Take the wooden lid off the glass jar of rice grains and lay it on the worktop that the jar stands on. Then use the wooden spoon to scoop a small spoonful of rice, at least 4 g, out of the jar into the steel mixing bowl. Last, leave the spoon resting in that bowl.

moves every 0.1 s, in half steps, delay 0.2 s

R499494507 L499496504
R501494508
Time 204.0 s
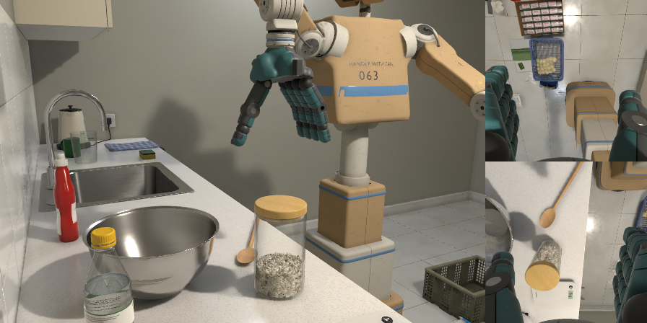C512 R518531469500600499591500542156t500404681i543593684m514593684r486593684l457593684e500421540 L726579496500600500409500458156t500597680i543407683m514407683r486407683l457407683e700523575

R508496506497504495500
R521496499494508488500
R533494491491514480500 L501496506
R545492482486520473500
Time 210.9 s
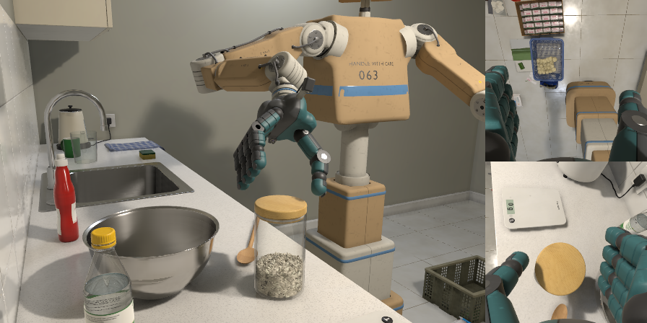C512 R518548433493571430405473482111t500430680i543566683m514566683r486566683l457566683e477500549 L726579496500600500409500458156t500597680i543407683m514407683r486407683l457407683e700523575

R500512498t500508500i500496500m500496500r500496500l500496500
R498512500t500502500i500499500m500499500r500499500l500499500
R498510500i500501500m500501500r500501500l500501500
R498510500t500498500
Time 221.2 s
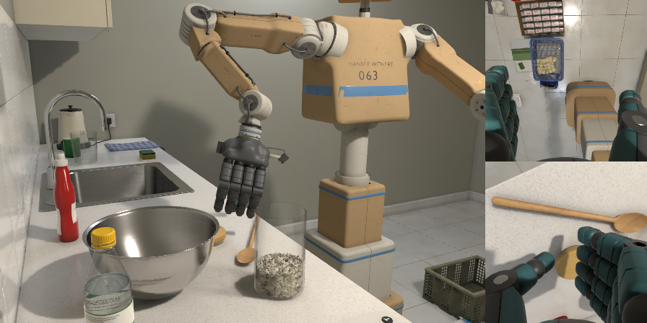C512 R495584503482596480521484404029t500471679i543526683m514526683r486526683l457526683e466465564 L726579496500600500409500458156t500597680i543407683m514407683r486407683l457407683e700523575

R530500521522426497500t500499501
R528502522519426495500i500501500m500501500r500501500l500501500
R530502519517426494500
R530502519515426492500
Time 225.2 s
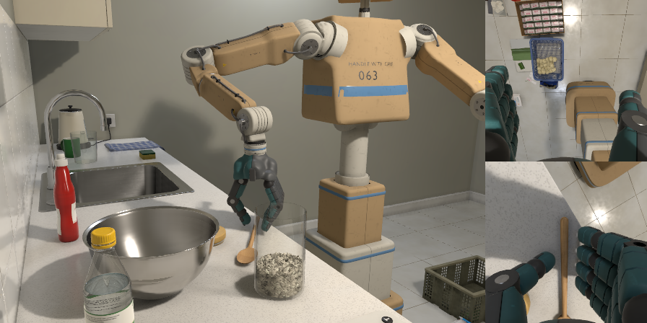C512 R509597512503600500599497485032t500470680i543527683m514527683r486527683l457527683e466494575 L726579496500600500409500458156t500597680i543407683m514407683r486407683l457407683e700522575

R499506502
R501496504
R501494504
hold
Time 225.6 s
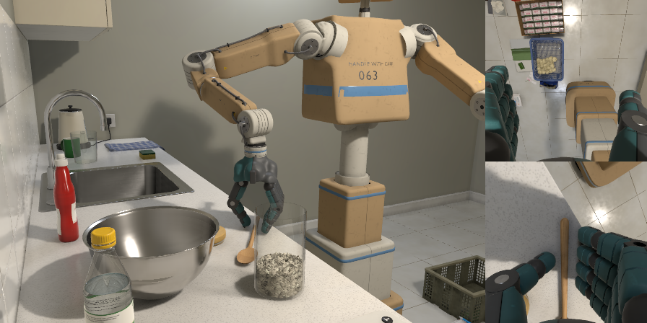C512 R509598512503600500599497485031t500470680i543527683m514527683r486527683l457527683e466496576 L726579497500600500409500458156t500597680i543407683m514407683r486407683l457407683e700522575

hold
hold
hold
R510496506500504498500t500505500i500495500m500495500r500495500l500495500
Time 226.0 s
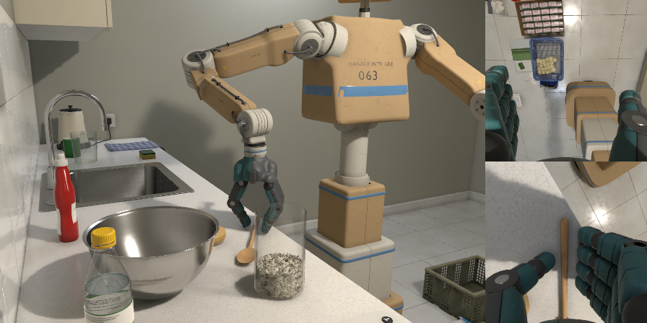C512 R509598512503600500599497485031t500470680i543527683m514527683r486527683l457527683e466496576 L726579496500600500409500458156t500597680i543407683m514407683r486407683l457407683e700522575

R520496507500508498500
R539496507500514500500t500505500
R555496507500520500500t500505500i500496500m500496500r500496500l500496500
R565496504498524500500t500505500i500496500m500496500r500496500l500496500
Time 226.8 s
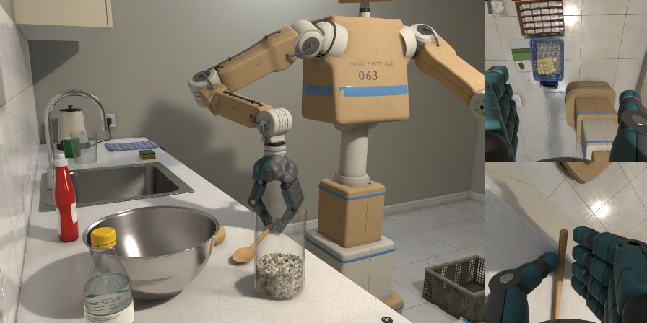C512 R526597512505600498593495463018t500476680i543520684m514520684r486520684l457520684e473515579 L726579496500600500409500458156t500597680i543407683m514407683r486407683l457407683e700522575

R538504488486528477500t500501500i500499500m500499500r500499500l500499500
R533504485484528477500t500498501i500501501m500501501r500501501l500501501
R530502482484526477500t500497501
R527504483481522476500i500501500m500501500r500501500l500501500
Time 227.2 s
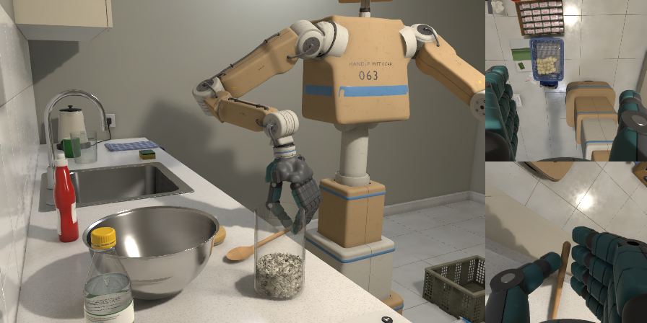C512 R537599509519597487580477445014t500479679i543519683m514519683r486519683l457519683e474518584 L726579496500600500409500458156t500597680i543407683m514407683r486407683l457407683e700522575

R523506486477520475500
R513506495477512473500
R504506501477504475500
R497502503483500484500
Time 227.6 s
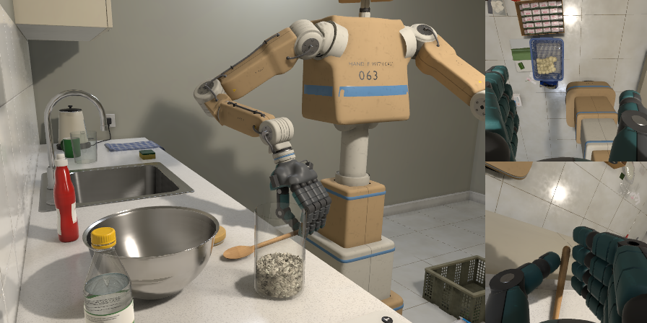C512 R543600505532589469564455438017t500477680i543520683m514520683r486520683l457520683e474519593 L726579496500600500409500458156t500597680i543407683m514407683r486407683l457407683e700522575

R497498503490500492500
R499498502495500497500
Rt500502500i500498500m500498500r500498500l500498500
Rt500504500i500495500m500495500r500495500l500495500
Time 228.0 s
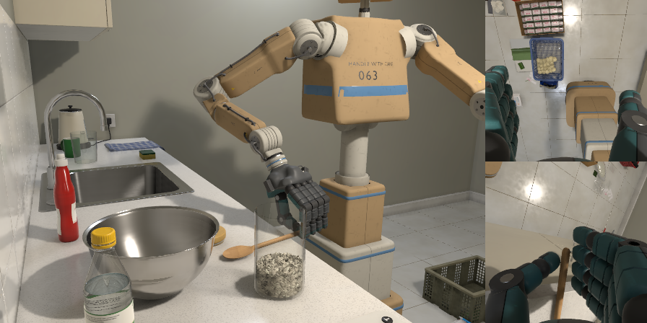C512 R542601505541582460559443443018t500477680i543520683m514520683r486520683l457520683e474517598 L726579496500600500409500458156t500597680i543407683m514407683r486407683l457407683e700522574

hold
Rt500504500i500495500m500495500r500495500l500495500
Rt500499500i500495500m500501500r500495500l500495500
Rt500499500i500495500m500501500r500495500l500495500
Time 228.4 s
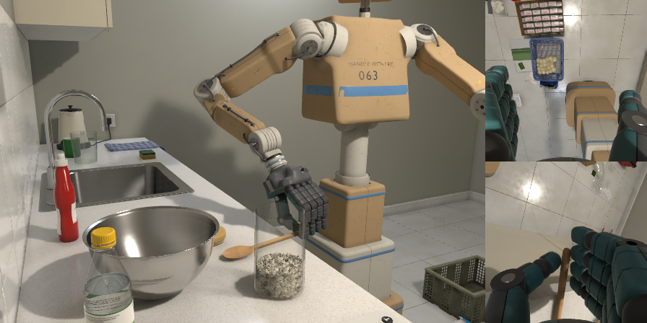C512 R542601505541582460559443443011t500479680i543516683m514516683r486516683l457516683e474517598 L726579496500600500409500458156t500597680i543407683m514407683r486407683l457407683e700522575

Ri500495500r500495500l500495500
Ri500495500r500495500l500495500
Ri500495500r500495500l500495500
Ri500494500r500494500l500494500
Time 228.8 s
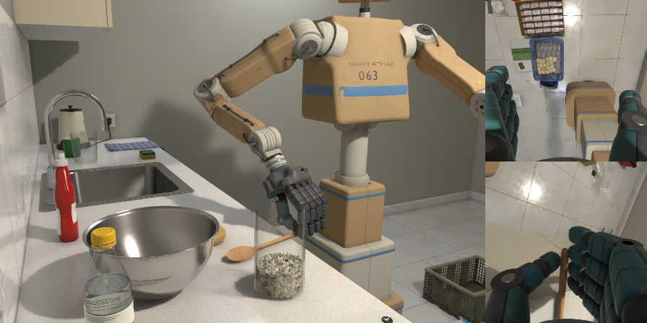C512 R542601505541582460559443443010t500478681i543513684m514513684r486513684l457513684e474517598 L726579496500600500409500458156t500597680i543407683m514407683r486407683l457407683e700522574

Rt500504499i500499499m500499499r500499499l500499499
Rt500508498i500498499m500498499r500498499l500498499
Rt500512496i500496498m500497498r500496498l500496498
Rm500496498
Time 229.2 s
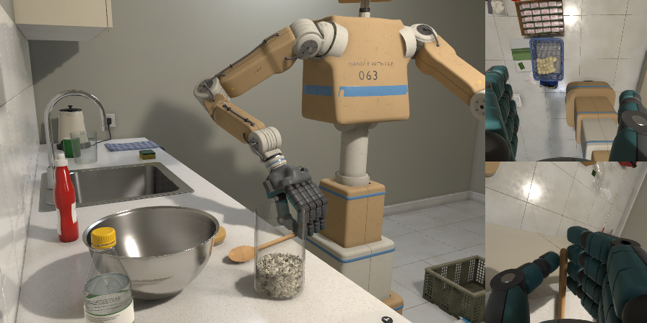C512 R542601505541582460559443443008t500478681i543512684m514512684r486512684l457512684e474517598 L726579496500600500409500458156t500597680i543407683m514407683r486407683l457407683e700522574

Rt500510496i500495498m500495498r500495498l500495498
hold
hold
Rt500515494i500493497m500492497r500492497l500492497
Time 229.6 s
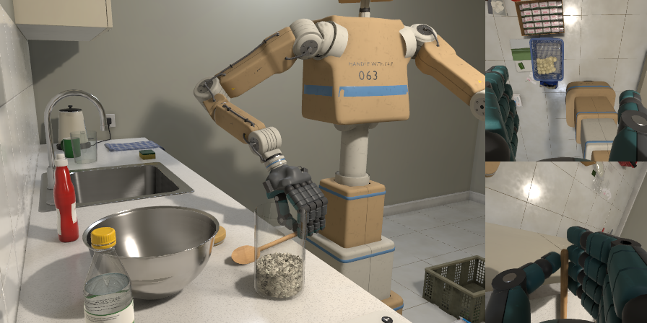C512 R542601505541582460559443443005t500481680i543511683m514512683r486511683l457511683e474517598 L726579496500600500409500458156t500597680i543407683m514407683r486407683l457407683e700522575

Rt500523489i500489495m500489495r500488495l500489495
hold
Rt500523489
Rm500489496l500489496
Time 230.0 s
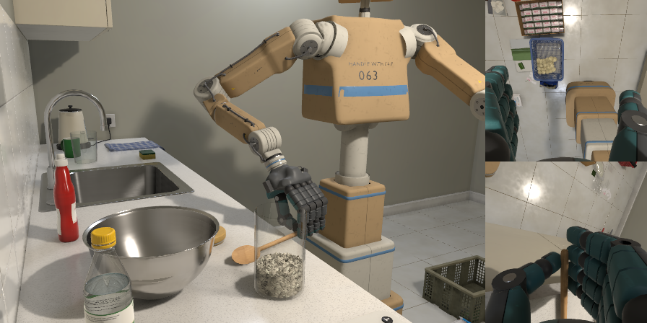C512 R542601505541582460559443443003t500482679i543511683m514511683r486511683l457511683e474517598 L726579496500600500409500458156t500597680i543407683m514407683r486407683l457407683e700522575

Rt500522490
R501496504t500520491i500490496m500491496r500490496l500490496
R509496510t500516494i500492497m500492497r500491497l500492497
R515496519t500514495i500493498m500493498r500492497l500493497
R520496522t500512496i500494498m500494498r500493498
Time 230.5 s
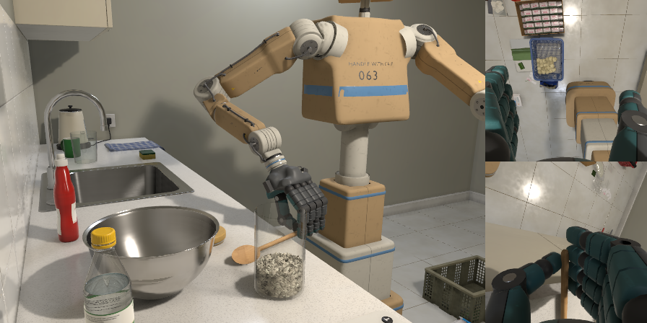C512 R542601505541582460559443443003t500482679i543511683m514511683r486511683l457511683e474518598 L726579496500600500409500458156t500597680i543407683m514407683r486407683l457407683e700522575

R520496524t500511497l500494498
R515496519t500510497i500495498r500494498
R509496512t500508497i500496498m500496498r500495498l500496498
Rt500503499i500499500m500499500r500499500l500499500
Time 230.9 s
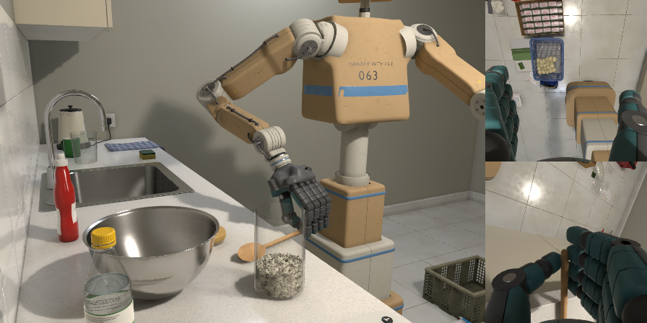C512 R547601509541582460559443443004t500481680i543511683m514511683r486511683l457511683e476521603 L726579496500600500409500458156t500597680i543407683m514407683r486407683l457407683e700522575

Rt500500499i500501500m500501500r500501500l500501500
Rt500499500i500502500m500502500r500502500l500501500
Rt500499500i500502500m500502500r500502500l500502500
Rt500498500i500502500m500503500r500503500l500502500
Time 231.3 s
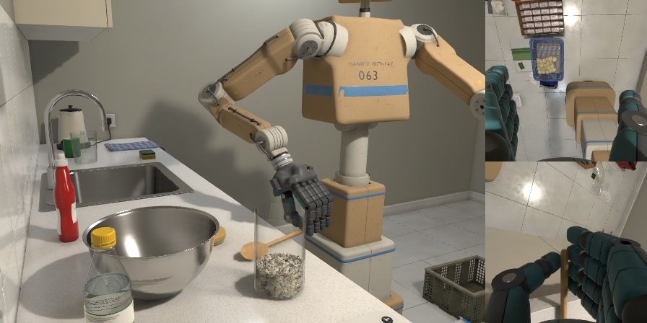C512 R547601510541582460558443443007t500480680i543512684m514512684r486512684l457512684e477521603 L726579496500600500409500458156t500597680i543407683m514407683r486407683l457407683e700522574

Rt500494500i500507500m500508500r500507500l500507500
Rt500492500i500509500m500510500r500509500l500509500
Rm500508500
Rt500497501m500504500
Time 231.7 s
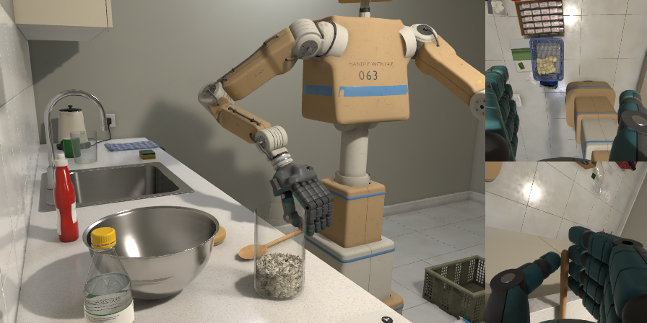C512 R547601510541582460559443443014t500477680i543517684m514517684r486517684l457517684e477521603 L726579496500600500409500458156t500597680i543407683m514407683r486407683l457407683e700522574

Rt500500501
R495496495t500502501
R486496487t500502500
R481496480
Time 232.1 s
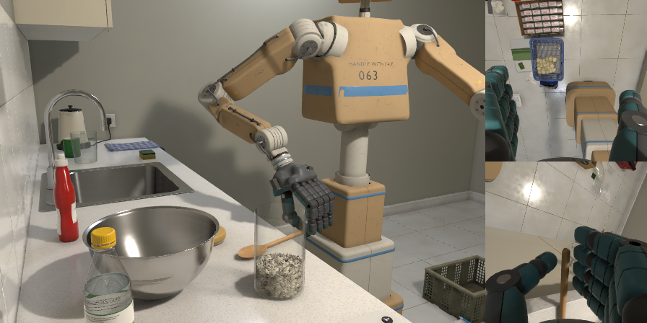C512 R547601510541582460559443443024t500473680i543522684m514522684r486522684l457522684e476521603 L726579496500600500409500458156t500597680i543407683m514407683r486407683l457407683e700522574

R478496479
R481496480
R486496485
R492496494
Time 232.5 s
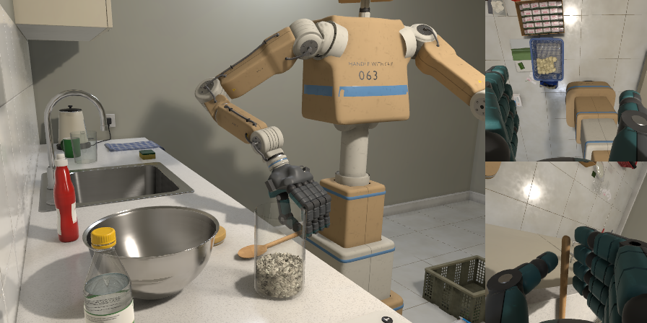C512 R542601505541582460559443443023t500474680i543522684m514522684r486522684l457522684e473517597 L726579496500600500409500458156t500597680i543407683m514407683r486407683l457407683e700522574

hold
hold
Rt500503500i500498500m500498500r500498500l500498500
Rt500503499i500498499m500498499r500498499l500498499
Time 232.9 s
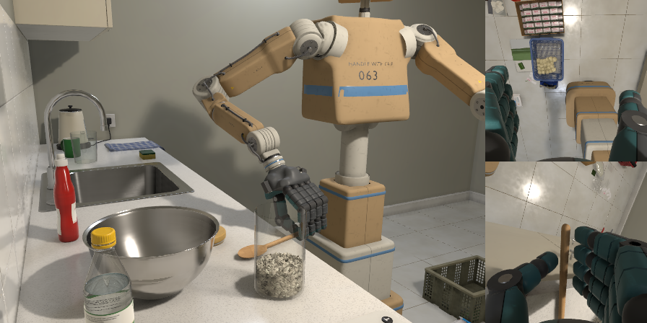C512 R541601503541582460559443443023t500474680i543522684m514522684r486522684l457522684e473516596 L726579496500600500409500458156t500597680i543407683m514407683r486407683l457407683e700522575

Rt500502500i500497500m500497500r500497500l500497500
Rt500505500i500494500m500494500r500494500l500494500
Ri500495500m500495500r500495500l500495500
Rt500505500i500495500m500495500r500495500l500495500
Rt500505500i500495500m500495500r500495500l500495500
R500496502t500499500i500499500m500495500r500495500l500495500
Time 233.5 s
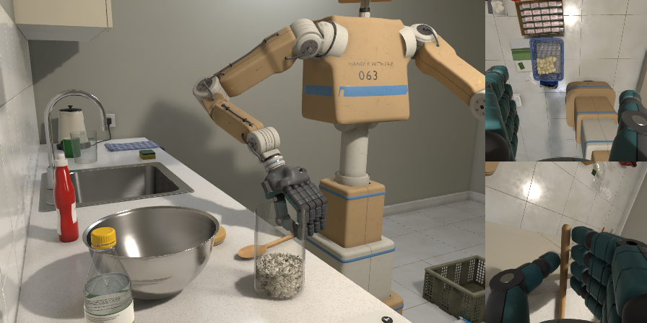C512 R541601503541582460559443443013t500478680i543517684m514517684r486517684l457517684e473516596 L726579496500600500409500458156t500597680i543407683m514407683r486407683l457407683e700522575

Rt500499500i500501500m500495500r500495500l500495500
Rt500504498i500499499m500499499r500499499l500499499
Rt500509497i500498499m500498499r500498499l500498499
Rt500513495i500496498m500497498r500497498l500497498
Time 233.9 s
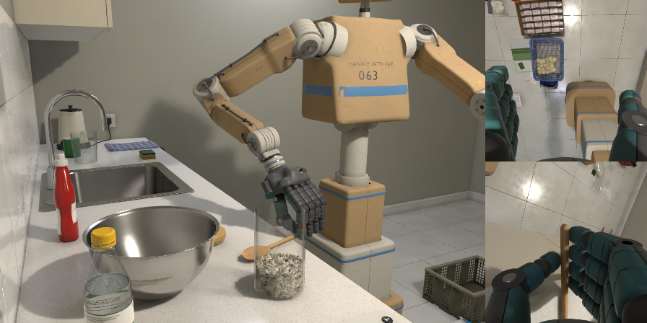C512 R541601503541582460559443443010t500478681i543513684m514513684r486513684l457513684e473516596 L726579496500600500409500458156t500597680i543407683m514407683r486407683l457407683e700522575

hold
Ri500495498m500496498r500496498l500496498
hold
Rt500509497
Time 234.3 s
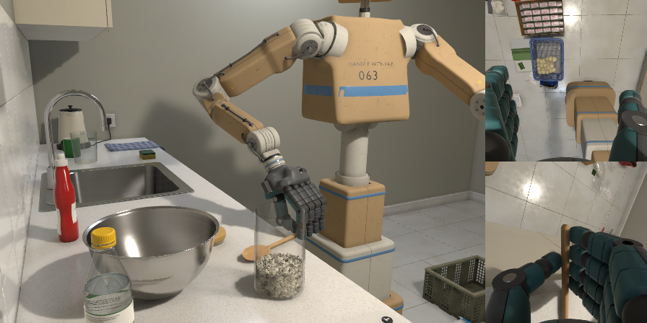C512 R541601503541582460559443443007t500481679i543514684m514514684r486514684l457514684e473516596 L726579496500600500409500458156t500597680i543407683m514407683r486407683l457407683e700522575

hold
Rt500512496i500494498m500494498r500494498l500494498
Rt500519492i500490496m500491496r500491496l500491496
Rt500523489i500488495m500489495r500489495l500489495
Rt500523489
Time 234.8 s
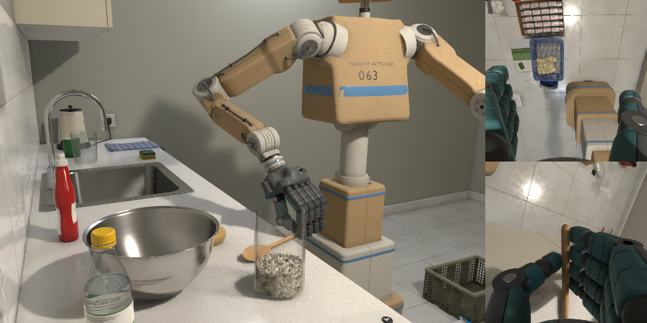C512 R541601503541582460559443443006t500482679i543514683m514514683r486514683l457514683e473516596 L726579496500600500409500458156t500597680i543407683m514407683r486407683l457407683e700522575

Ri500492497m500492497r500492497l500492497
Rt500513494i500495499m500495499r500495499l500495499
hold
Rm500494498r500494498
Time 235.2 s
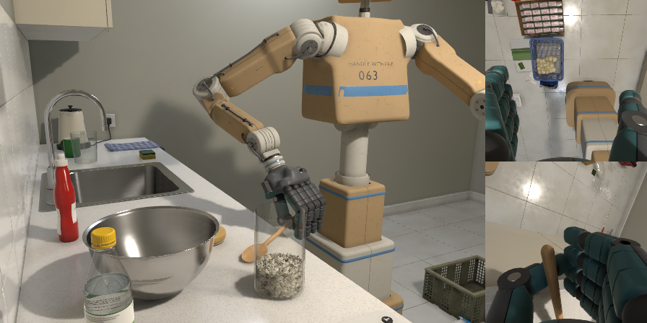C512 R541601503541582460559443443000t500493675i543507681m514507681r486507681l457507681e473516596 L726579496500600500409500458156t500597680i543407683m514407683r486407683l457407683e700522575

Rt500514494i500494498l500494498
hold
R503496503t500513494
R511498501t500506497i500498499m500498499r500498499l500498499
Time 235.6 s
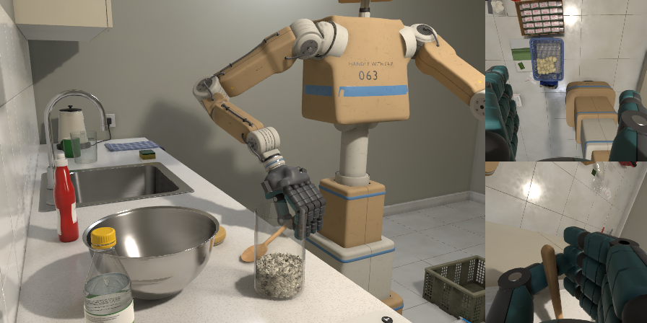C512 R541601503541582460559443443000t500493676i543507681m514507681r486507681l457507681e473516596 L726579496500600500409500458156t500597680i543407683m514407683r486407683l457407683e700522575

R520502499t500493502i500505501m500506501r500506501l500505501
R526508497t500486504i500510502m500511502r500511502l500510502
R528512497t500487504i500508502m500509502r500509502l500508502
R522518497t500485503i500510501m500511501r500511501l500510501
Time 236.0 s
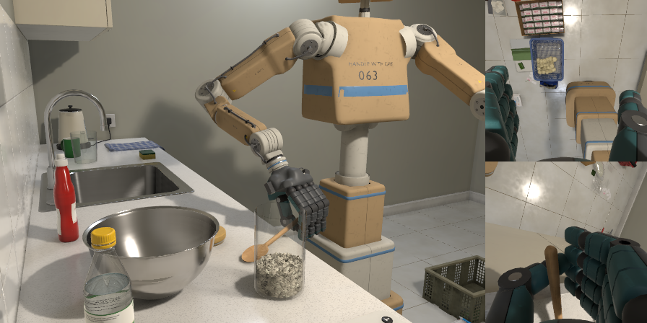C512 R545602503541582460559443443000t500489677i543511682m514511682r486511682l457511682e476522597 L726579496500600500409500458156t500597680i543407683m514407683r486407683l457407683e700522575

R516520496t500492502i500504500m500505500r500505500l500504500
R508518498t500490501i500508500m500509500r500509500l500508500
R502514500t500491501i500507500m500507500r500507500l500507500
R500510502t500493500
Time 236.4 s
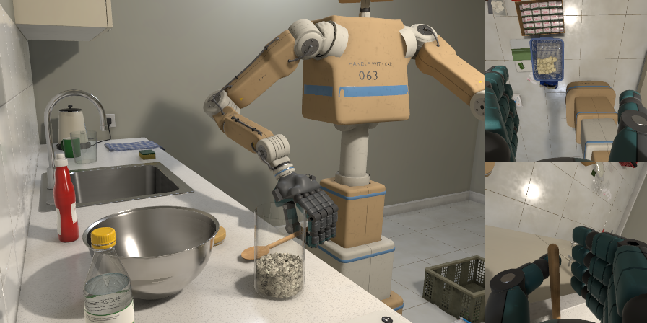C512 R548607501541582460559443443017t500477680i543520683m514520683r486520683l457520683e483530599 L726579496500600500409500458156t500597680i543407683m514407683r486407683l457407683e700522575

R500506502t500496500
hold
hold
hold
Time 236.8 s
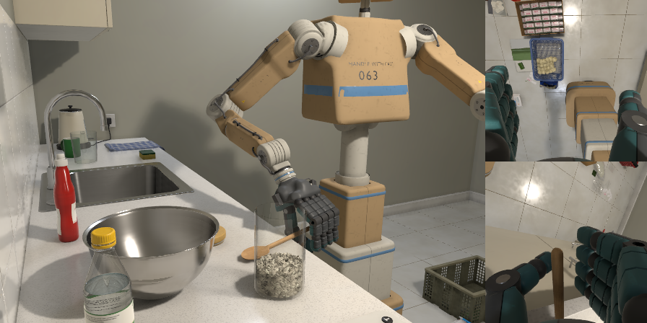C512 R548609501541582460559443443029t500471680i543526683m514526683r486526683l457526683e484531599 L726579496500600500409500458156t500597680i543407683m514407683r486407683l457407683e700522575

R495490505
R490484509t500503500i500499500m500499500r500499500l500499500
R484478510t500502500i500498500m500498500r500498500l500498500
R480472511498498499500i500499500m500499500r500499500l500499500
R477470514t500506498i500497499m500497499r500497499l500497499
